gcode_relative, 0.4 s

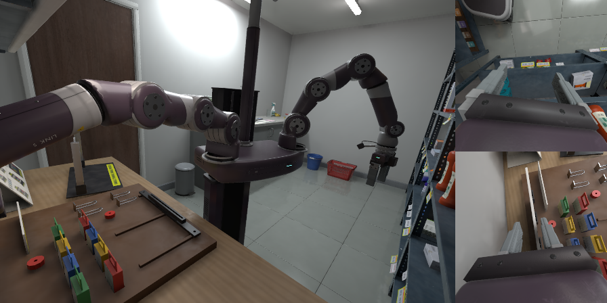R 158 -748 184, -69 -17 -71, -25 97 0, 40. L 322 431 125, 0 0 -100, 0 100 0, 94. Base. Camera 644 -550 438, -80 53 -28, 54 84 7

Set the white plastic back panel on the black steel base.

T1 G91 G1 X-9.1 Y-1.9 Z-9.1
